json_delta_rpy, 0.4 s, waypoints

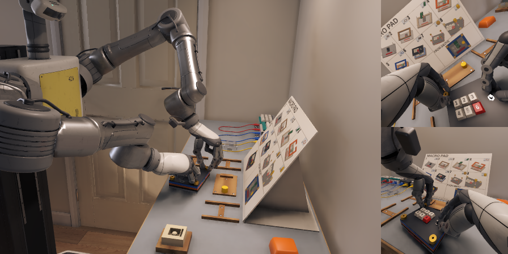R 552 -64 45, 15 58 -80, 97 8 24, 6, tips 17 40 134, 26 61 135, 7 62 135, -11 44 71. L 605 36 44, -1 -1 -100, -100 3 1, 9, tips 16 -37 134, 25 -61 136, 6 -64 135, -11 -46 60. Base. Camera 708 -916 481, -16 94 -30, 98 18 2

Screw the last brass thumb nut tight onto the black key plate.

{"right": {"position": {"x": 0.0, "y": -1.0, "z": -16.1}, "rotation": {"roll": -0.4, "pitch": 0.8, "yaw": -0.4}, "grip": 0.25, "thumb": {"thumb_x": -4.0, "thumb_y": -20.8, "thumb_z": 3.0}, "index": {"index_x": 0.1, "index_y": 0.2, "index_z": 0.1}, "middle": {"middle_x": -1.0, "middle_y": -2.0, "middle_z": 1.0}, "ring": {"ring_x": 0.0, "ring_y": 0.0, "ring_z": 0.1}}, "left": {"position": {"x": 3.1, "y": 0.2, "z": -1.6}, "rotation": {"roll": 0.4, "pitch": -0.4, "yaw": 53.4}, "grip": 0.14, "thumb": {"thumb_x": -0.1, "thumb_y": 2.0, "thumb_z": -0.4}, "index": {"index_x": -0.1, "index_y": -2.1, "index_z": -0.5}, "middle": {"middle_x": 0.0, "middle_y": -2.1, "middle_z": -1.2}, "ring": {"ring_x": 0.0, "ring_y": 0.2, "ring_z": 0.3}}, "base": {"forward": 0.1, "left": 0.2, "turn_left": 0.0}}
